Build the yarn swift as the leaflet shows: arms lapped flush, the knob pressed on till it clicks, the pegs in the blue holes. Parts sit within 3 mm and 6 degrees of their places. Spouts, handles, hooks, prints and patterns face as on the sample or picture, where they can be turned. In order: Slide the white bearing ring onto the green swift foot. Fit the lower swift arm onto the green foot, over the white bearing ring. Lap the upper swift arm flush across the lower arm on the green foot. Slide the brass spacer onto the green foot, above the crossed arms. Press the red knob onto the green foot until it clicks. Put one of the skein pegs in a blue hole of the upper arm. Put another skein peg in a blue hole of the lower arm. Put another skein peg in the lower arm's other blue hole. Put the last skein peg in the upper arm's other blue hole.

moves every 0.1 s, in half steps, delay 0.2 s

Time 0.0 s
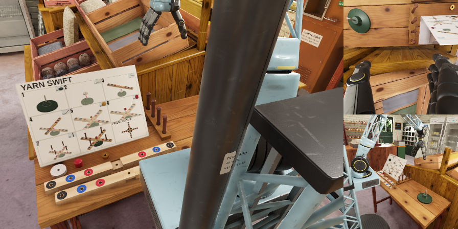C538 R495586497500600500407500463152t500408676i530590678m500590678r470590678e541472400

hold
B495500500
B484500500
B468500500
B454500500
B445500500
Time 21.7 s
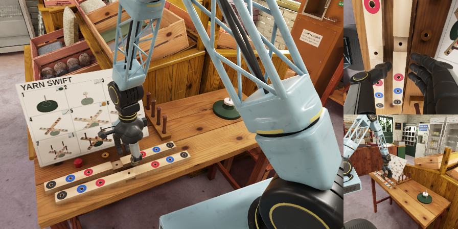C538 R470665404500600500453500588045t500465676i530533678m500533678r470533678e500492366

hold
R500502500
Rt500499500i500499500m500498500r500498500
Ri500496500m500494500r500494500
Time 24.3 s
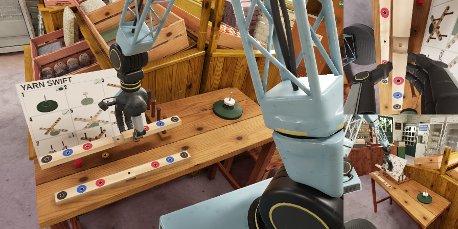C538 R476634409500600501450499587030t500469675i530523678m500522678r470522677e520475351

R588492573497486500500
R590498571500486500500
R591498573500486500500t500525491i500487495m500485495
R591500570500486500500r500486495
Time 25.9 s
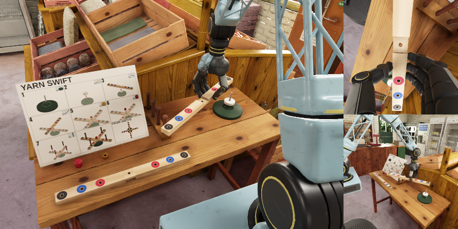C538 R550631468500600500419500559030t500469675i530523678m500522678r470522677e554484383

R590500571500486500500
R590498571501486502500
R590498571501486502500
R590500569502486499500
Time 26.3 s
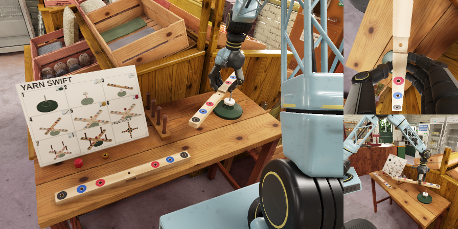C538 R569631483500600500414500550030t500469675i530523678m500522678r470522677e564490392

R586504567502488499500
R571512558500490500500
R557516544500490500500
R533520527
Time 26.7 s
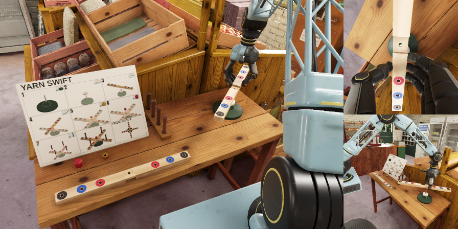C538 R586633497500600500409500542030t500469675i530523678m500522678r470522677e573499401

R515518511
R504510502
hold
R500498500
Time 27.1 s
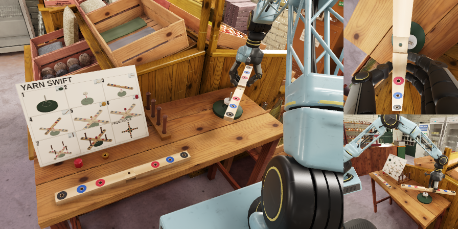C538 R591636500500600500408500540030t500469675i530523678m500522678r470522677e576504405

hold
hold
R488500505
R476502509500498503500
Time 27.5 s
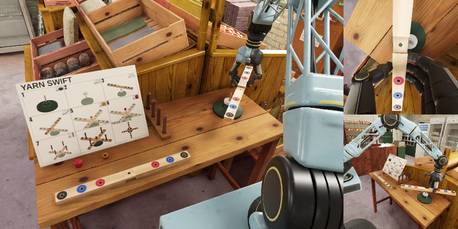C538 R591637501500600500408500540030t500469675i530523678m500522678r470522677e576504405

R464504516498498504500
R463506518497500505500
R470510511
R485514504i500486494r500486496
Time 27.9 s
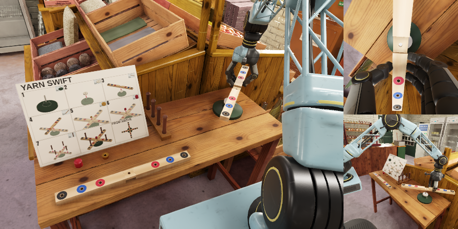C538 R585637503498600499408498539030t500469675i530523678m500522678r470522677e575506407

R496514501
R500512500
R500512500
R502516499
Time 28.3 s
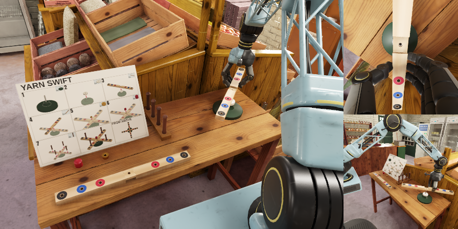C538 R583641504497600499408498539030t500469675i530522677m500522678r470522678e574508409

R500530500
R500544500
R500542500
R502530499
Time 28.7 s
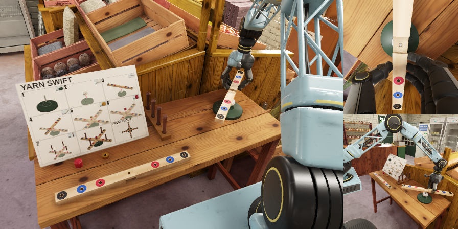C538 R583647504497600499408498539030t500469675i530522677m500522678r470522678e575511411

R503518497
R503514497
R502508499
hold
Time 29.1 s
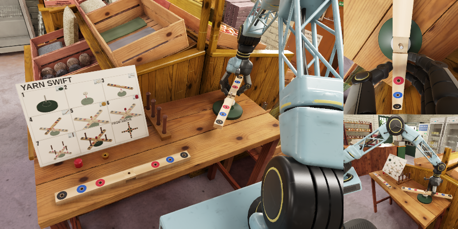C538 R583652504497600499408498539030t500469675i530523677m500522678r470522678e575513413

R500498500500498500500
hold
hold
R502500499t500519494i500489497m500489497r500489497
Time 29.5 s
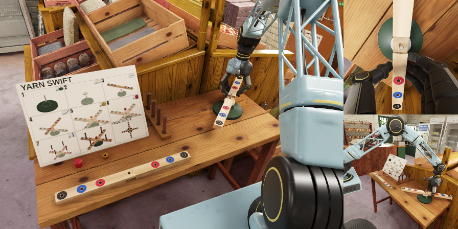C538 R583653504497600499408498539030t500469675i530523677m500522678r470522678e575514413

Rt500506498i500496499m500496499r500496499
Rt500499500i500501500m500500499r500501500
Rm500501500
Rr500501500
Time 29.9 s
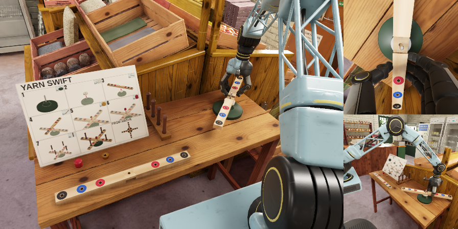C538 R583653504497600499408498539032t500468675i530524678m500523678r470523678e575514413

Rt500499500i500500499m500501500r500501500
Rt500498500i500502500m500502500r500502500
Rt500497500i500502500
hold
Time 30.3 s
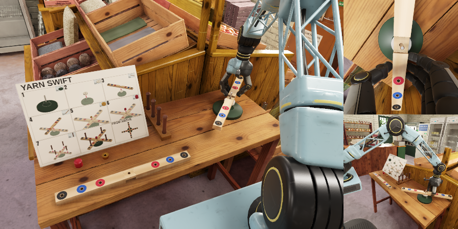C538 R584653504497600499408498539036t500466675i530526677m500526678r470525678e575514413

Rt500499500i500502500m500502500r500502500
R500498500t500499500i500504500m500506500r500506500
R500488500i500505501m500506500r500507500
R499472498t500499501
R496446495t500500501e486470480
R490428490500502500500i500502500m500501500
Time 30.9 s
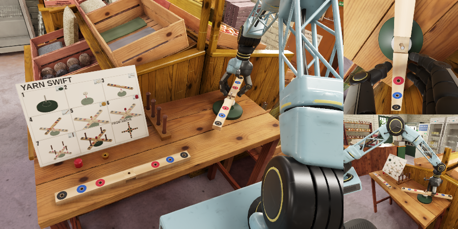C538 R584651504497600499408498539044t500464675i530531678m500531678r470531678e575512412

R473426473500506500500t500501500
R459440450499510498500
R441464432499512498500
R428484419499514498500
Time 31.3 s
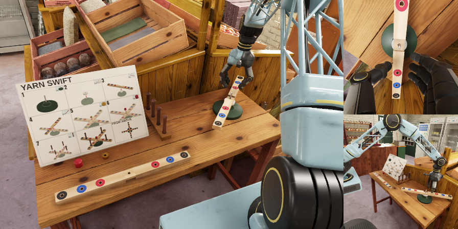C538 R580638500497600499409498541045t500464676i530533678m500533678r470533678e571502404

R423498413499516498500
R423502413500516500500
R423504413498516501500
R423504413497516500500
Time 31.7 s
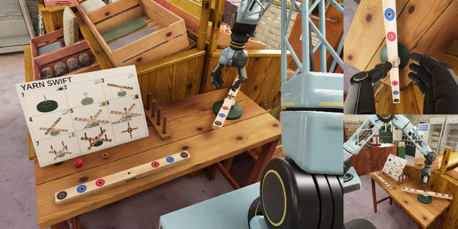C538 R565634483498600500414499551045t500465676i530533678m500533678r470533678e562490393

R423504413497516500500
R423504413499516498500
R425504414500516500500
R423504413498514501500
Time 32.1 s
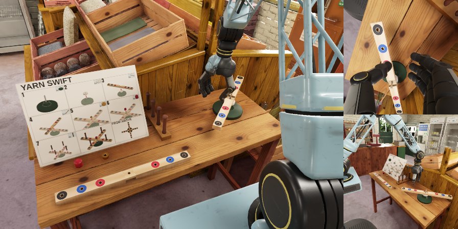C538 R549635465498600500420499561045t500465676i530533678m500533678r470533678e553483382

R423504413497514500500
R423504413499516498500
R423504413499516498500
R423504413498516501500
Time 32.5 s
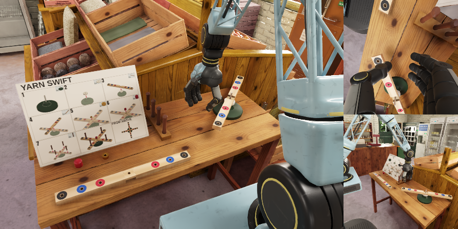C538 R534636447499600500428499569045t500465676i530533678m500533678r470533678e545478372

R425504414498516501500
R425504414499516498500
R423504413499516498500
R423504413500516500500
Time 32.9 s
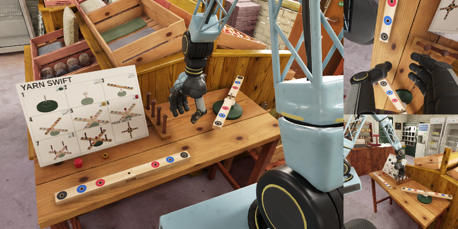C538 R518637429499600500437499577045t500465676i530533678m500533678r470533678e537474362

R425504414498514501500
R423504413498514501500
R425512414500516500500
R429524416500516500500e449504469
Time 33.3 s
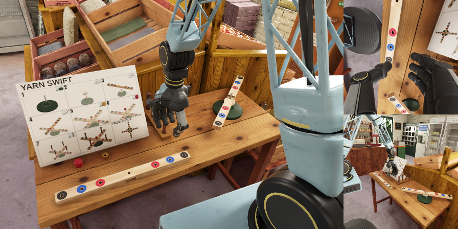C538 R502638411500600500446500584045t500465676i530533678m500533678r470533678e530472353

R440546430498512501500e440518493
R455568449498508501500e434532518
R473576470498506501500e441540535
R486570486e453538544
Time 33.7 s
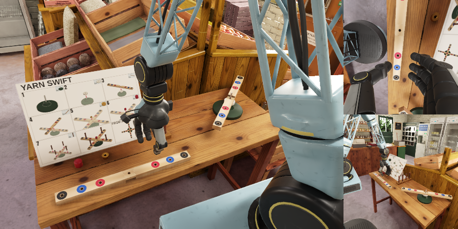C538 R488645395500600501454500589045t500465676i530533678m500533678r470533678e518475350

R496550495e472530538
R500532500e486518527
Re496508514
R500504500500500500500
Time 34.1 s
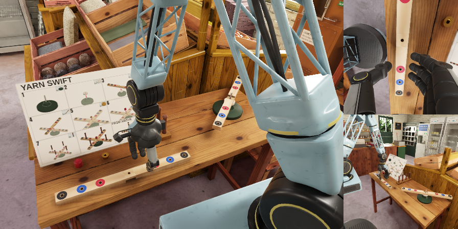C538 R485658392500600500456500590045t500465676i530533678m500533678r470533678e510482357

hold
hold
R501510502
R501520502
